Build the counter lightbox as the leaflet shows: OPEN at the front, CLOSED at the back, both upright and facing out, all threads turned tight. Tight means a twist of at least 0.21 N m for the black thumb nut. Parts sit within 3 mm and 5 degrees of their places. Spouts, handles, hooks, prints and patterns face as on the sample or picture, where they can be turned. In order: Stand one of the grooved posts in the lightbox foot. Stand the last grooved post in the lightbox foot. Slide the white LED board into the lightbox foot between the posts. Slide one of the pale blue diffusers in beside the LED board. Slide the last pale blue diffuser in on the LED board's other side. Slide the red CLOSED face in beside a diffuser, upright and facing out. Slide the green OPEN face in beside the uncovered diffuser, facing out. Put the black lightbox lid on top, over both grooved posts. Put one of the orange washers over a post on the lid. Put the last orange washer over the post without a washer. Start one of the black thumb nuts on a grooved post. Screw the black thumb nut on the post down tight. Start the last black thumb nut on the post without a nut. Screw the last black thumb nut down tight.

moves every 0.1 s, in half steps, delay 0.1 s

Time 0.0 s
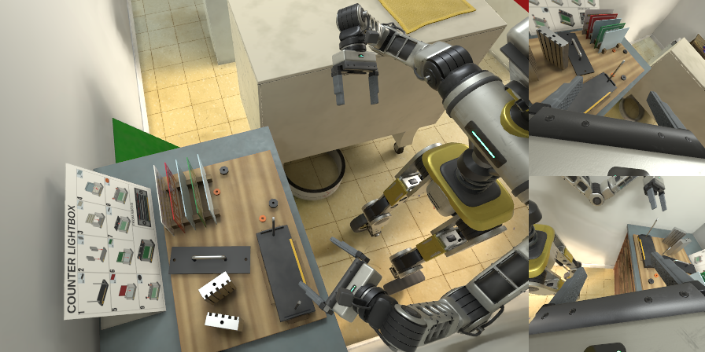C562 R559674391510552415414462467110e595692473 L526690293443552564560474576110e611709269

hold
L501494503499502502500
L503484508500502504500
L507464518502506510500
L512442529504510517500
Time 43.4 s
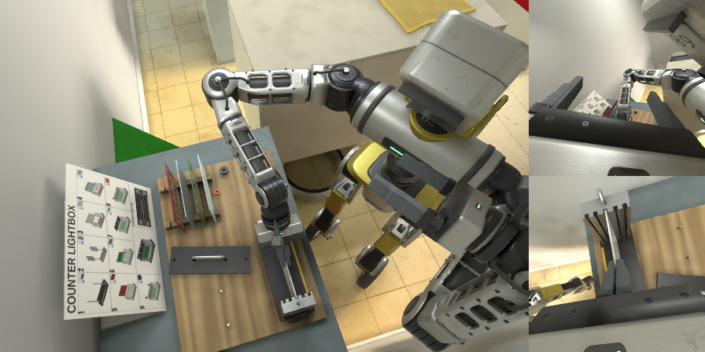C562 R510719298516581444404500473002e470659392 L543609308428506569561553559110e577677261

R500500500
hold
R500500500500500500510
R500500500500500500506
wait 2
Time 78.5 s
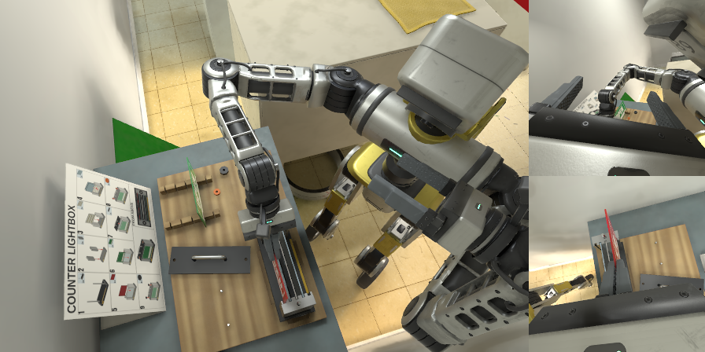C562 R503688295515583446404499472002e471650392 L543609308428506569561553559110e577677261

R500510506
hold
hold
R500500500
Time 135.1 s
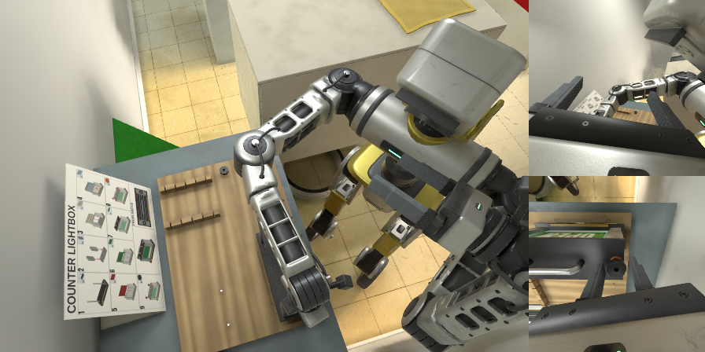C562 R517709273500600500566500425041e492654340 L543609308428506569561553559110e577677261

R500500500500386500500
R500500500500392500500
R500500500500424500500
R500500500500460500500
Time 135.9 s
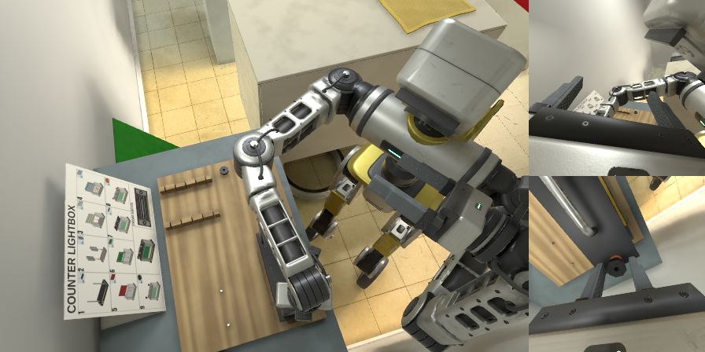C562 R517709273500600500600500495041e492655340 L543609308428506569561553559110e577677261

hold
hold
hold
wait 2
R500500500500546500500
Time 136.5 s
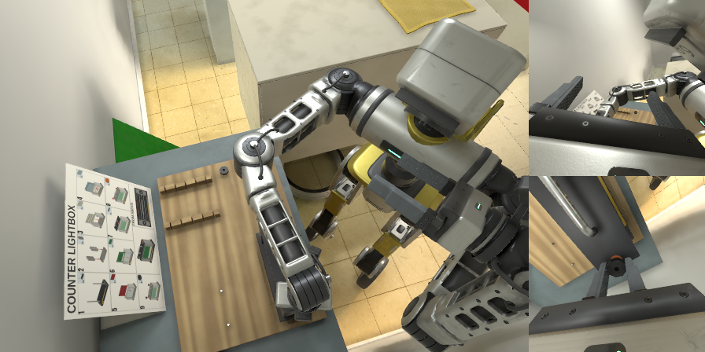C562 R517709273500600500600500494028e492655340 L543609308428506569561553559110e577677261

R500500500500592500500
R500500500500612500500e502486501
R500500500500614500500
R500500500500614500500
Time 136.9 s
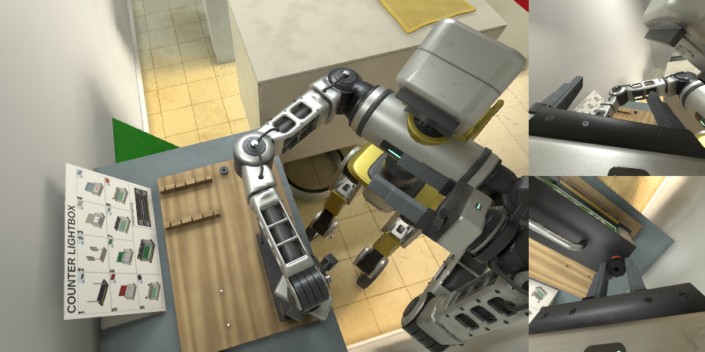C562 R517709273500600500583500445028e492654340 L543609308428506569561553559110e577677261

R500500500500614500500
R500500500499614502500
R501500498499614502500
R501500498500614500500
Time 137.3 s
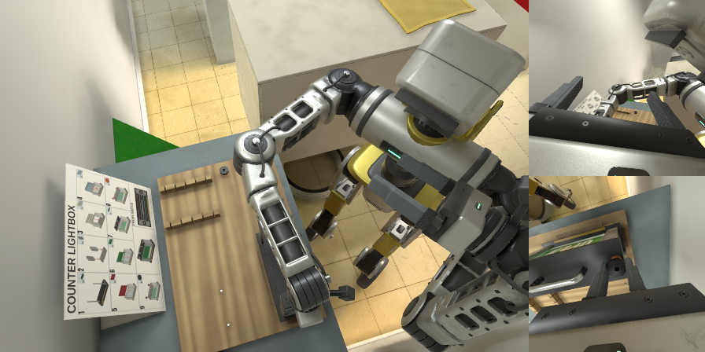C562 R517709273500600500515500401028e492652341 L543609308428506569561553559110e577677261

R501500498500614500500
R501500498500614500500
R501500498499614502500
R501500498499614502500
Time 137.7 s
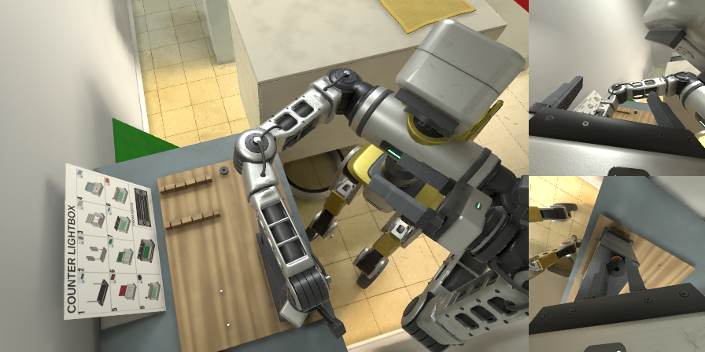C562 R517709273500600501437500422028e492651341 L543609308428506569561553559110e577677261

R501500498500614500500
R501500498499614502500
R501500498499614502500
R501500498499614502500
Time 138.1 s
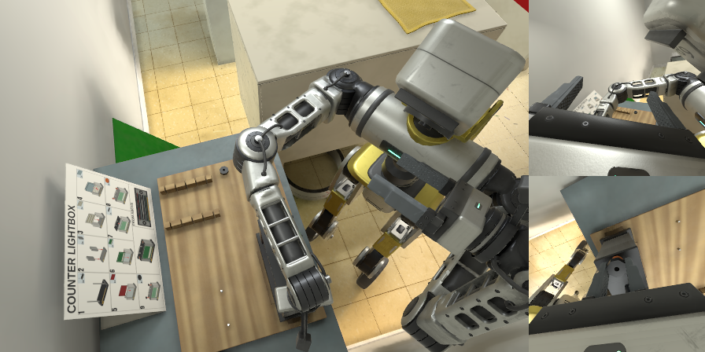C562 R517709273500600501400500495028e493650341 L543609308428506569561553559110e577677261

R501500498499614502500
R501500498499614502500
R501500498499614502500
R501500498500614500500e505482498
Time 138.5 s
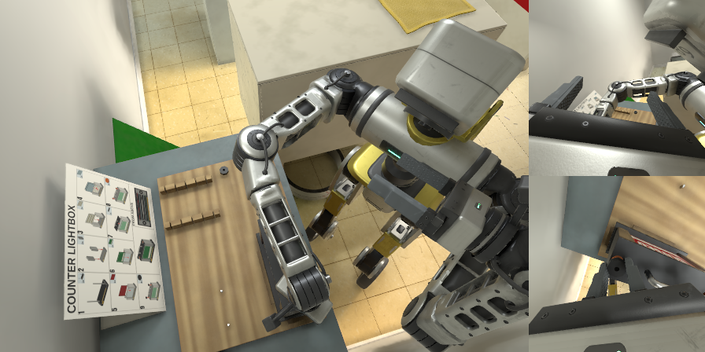C562 R517709273500600500437500577028e493648341 L543609308428506569561553559110e577677261

R501500498500614500500
R500500500499614502500
R500500500500614500500
R500500500500614500500
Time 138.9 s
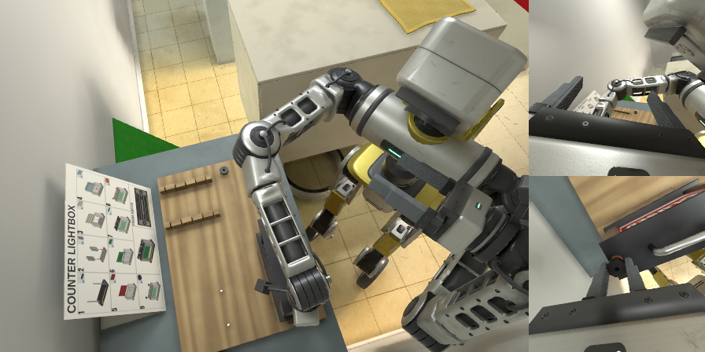C562 R517709273500600500505500600028e494645341 L543609308428506569561553559110e577677261

R500500500500608500500
R500500500500576500500
R500500500500540500512
R500500500500516500500
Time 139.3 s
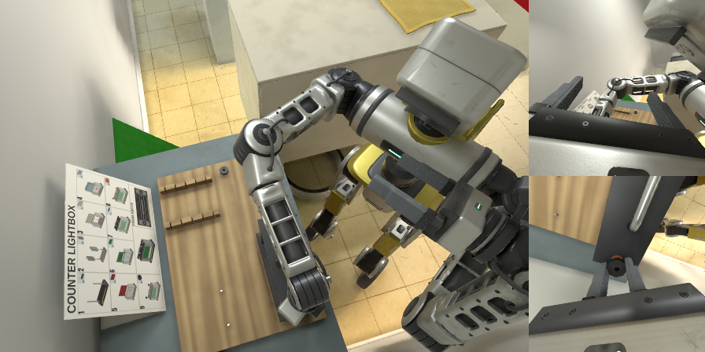C562 R517709273500600500570500572028e494643341 L543609308428506569561553559110e577677261

hold
hold
hold
hold
R500500500500452500500
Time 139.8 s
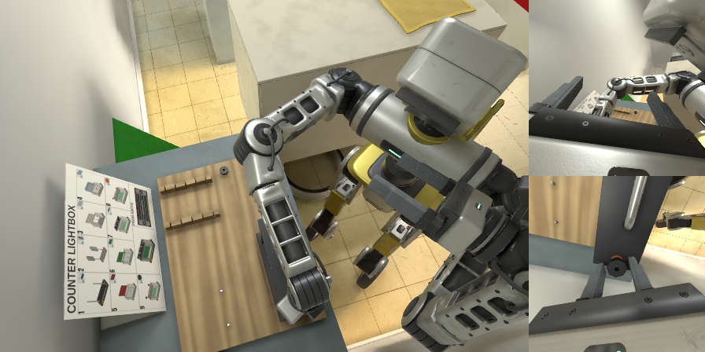C562 R517709273500600500575500567040e495642341 L543609308428506569561553559110e577677261

R500500500500406500500
R500500500500388500500
R500500500500388500500
R500500500502386501500
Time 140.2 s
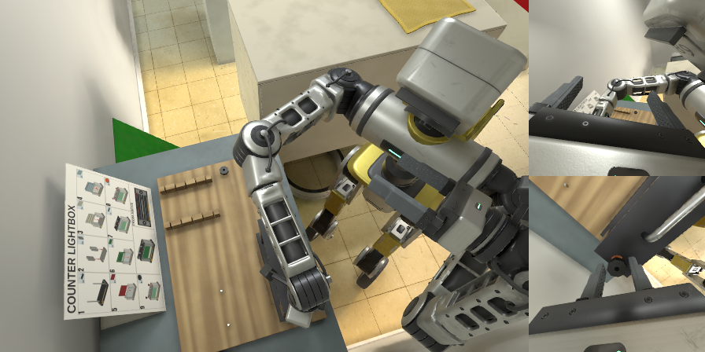C562 R517709273500600500520500598040e494644341 L543609308428506569561553559110e577677261

R498500499500386500500
R500500500500386500500
R500500500500386500500
R502500501500386500500
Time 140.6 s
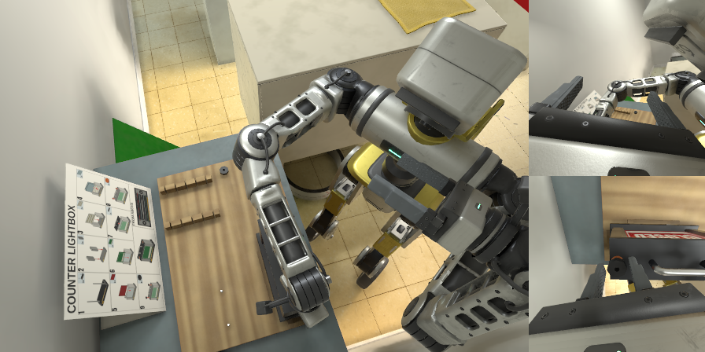C562 R517709273500600500441500581040e493647341 L543609308428506569561553559110e577677261

R500500500500386500500
R500500500500386500500
R500500500500386500500
R500500500500386500500
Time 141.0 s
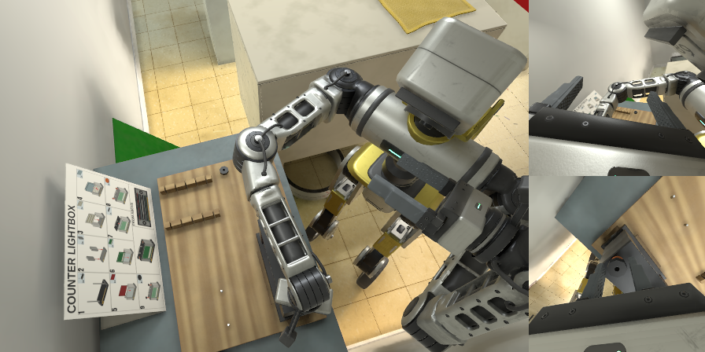C562 R517709273500600500401500511040e492649341 L543609308428506569561553559110e577677261

R500500500500386500500
R500500500500386500500
R500498500500386500500
R500500500500386500500
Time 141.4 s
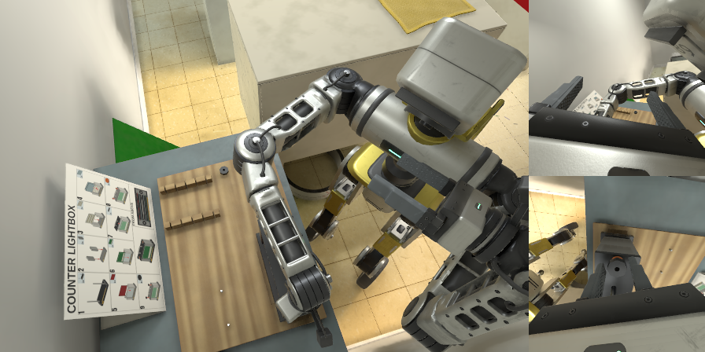C562 R517709273500600500433500426040e492652341 L543609308428506569561553559110e577677261

R500500500502386501500
R500500500502386501500
R500500500501386498500
R500500500501386498500e500500500
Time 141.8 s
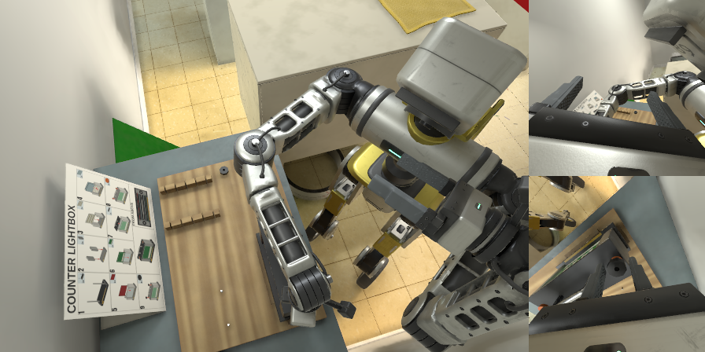C562 R517709273500600500499500400040e492653340 L543609308428506569561553559110e577677261

R498500499500386500500
R501500498500386500500
R502500501500386500500
R500500500500386500500
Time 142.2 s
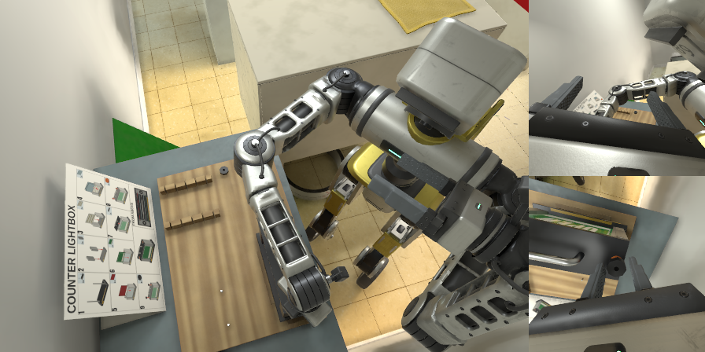C562 R517709273500600500574500432040e492654340 L543609308428506569561553559110e577677261

R500500500500392500500
R500500500500420500500
R500500500500452500500
R500500500500478500500
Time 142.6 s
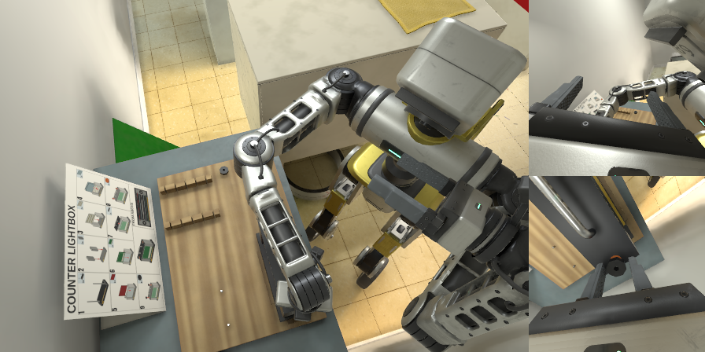C562 R517709273500600500600500493040e492655340 L543609308428506569561553559110e577677261

hold
R500500500
R500500500500502500460
hold
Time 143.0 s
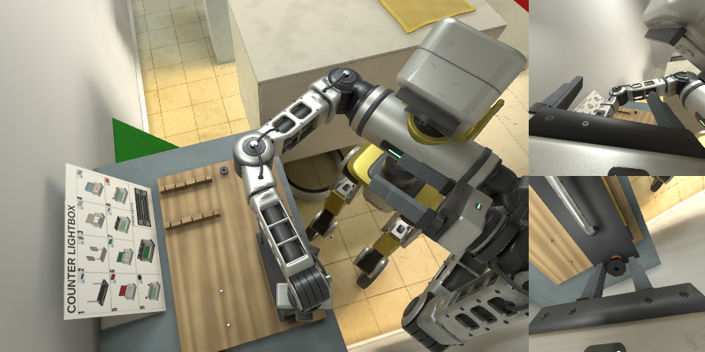C562 R517709273500600500600500499040e492655340 L543609308428506569561553559110e577677261

hold
hold
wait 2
R500500500500546500500
R500500500500592500500
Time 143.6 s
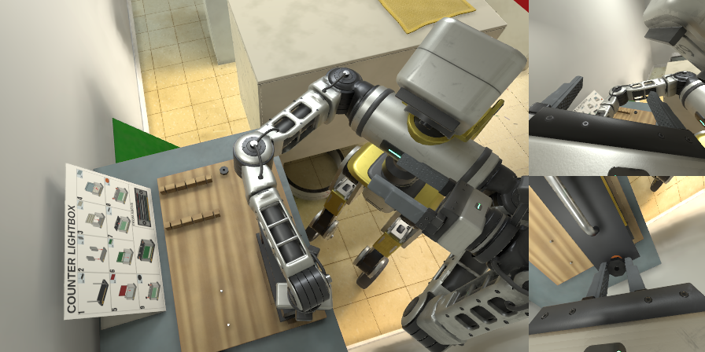C562 R517709273500600500600500498028e492655340 L543609308428506569561553559110e577677261

R500500500500612500500
R500500500500614500500
R500500500500614500500
R500500500500614500500
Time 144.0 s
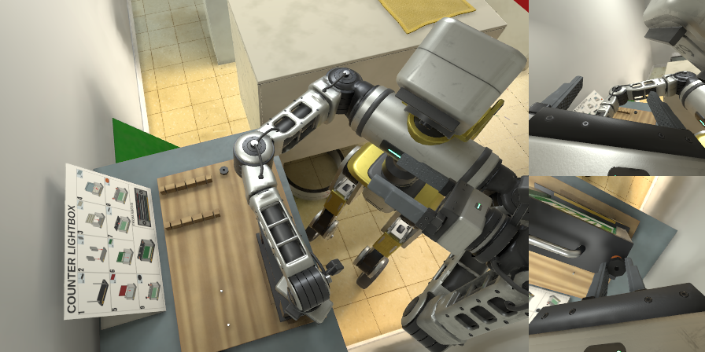C562 R517709273500600500573500431028e492654340 L543609308428506569561553559110e577677261

R500500500500614500500e503486499
R500500500500614500500
R500500500500614500500
R501500498500614500500
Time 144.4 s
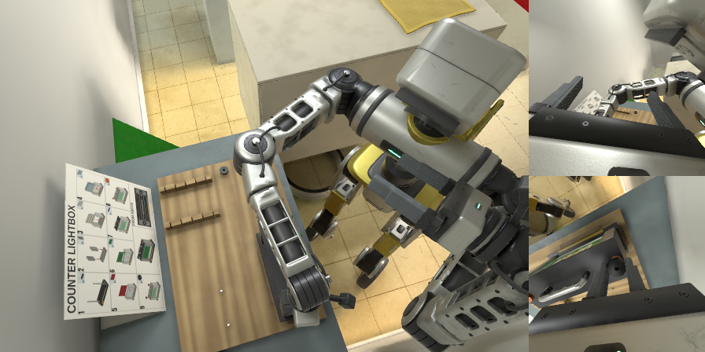C562 R517709273500600500498500400028e492652341 L543609308428506569561553559110e577677261

R501500498500614500500
R501500498499614502500
R501500498499614502500
R501500498500614500500
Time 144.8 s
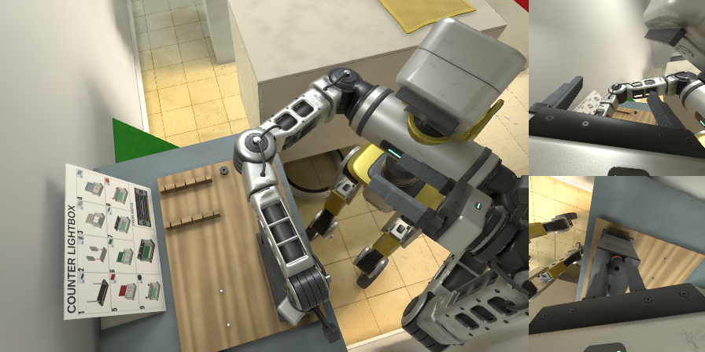C562 R517709273500600500425500434028e492651341 L543609308428506569561553559110e577677261

R501500498500614500500
R501500498499614502500
R501500498499614502500
R501500498500614500500
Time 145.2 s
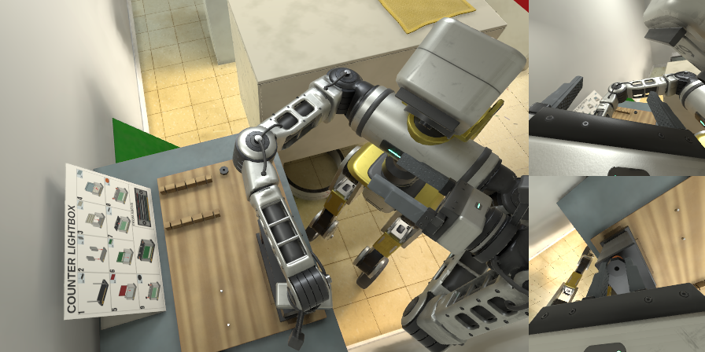C562 R517709273500600500401500512028e492650341 L543609308428506569561553559110e577677261

R501500498500614500500
R501500498499614502500e507480499
R501500498499614502500
R498500499500614500500
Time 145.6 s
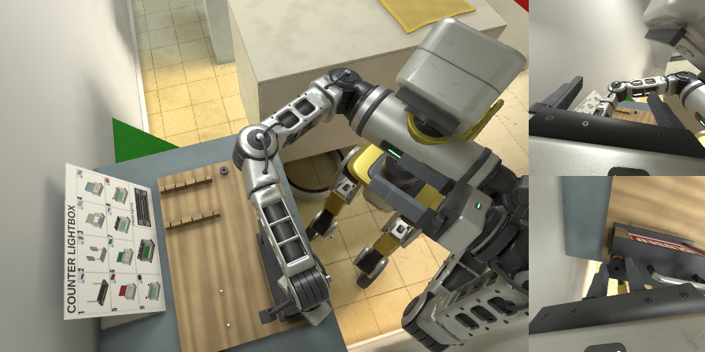C562 R517709273500600500442500581028e493647341 L543609308428506569561553559110e577677261

R498500499500614500500
R498500499500614500500
R500500500500614500500
R500500500500608500500
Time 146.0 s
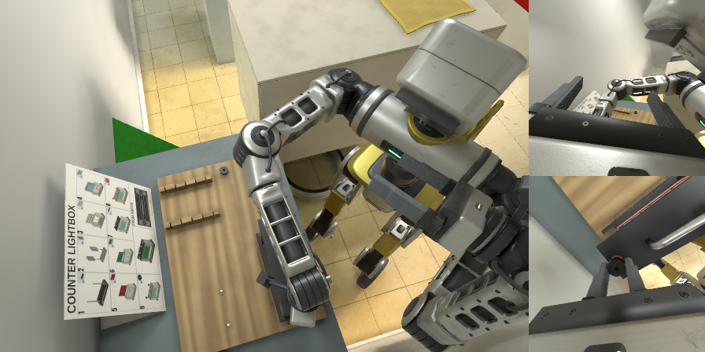C562 R517709273500600500521500598028e494644341 L543609308428506569561553559110e577677261

R500500500500580500500
R500500500500548500513
R500500500500522500500
hold
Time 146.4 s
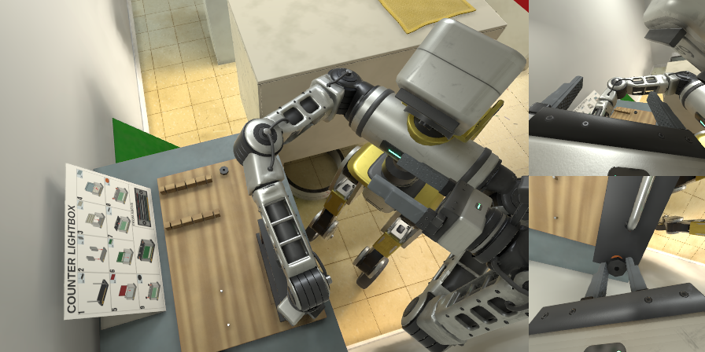C562 R517709273500600500572500569041e495642341 L543609308428506569561553559110e577677261

hold
hold
hold
R500500500500454500500
R500500500502406501500
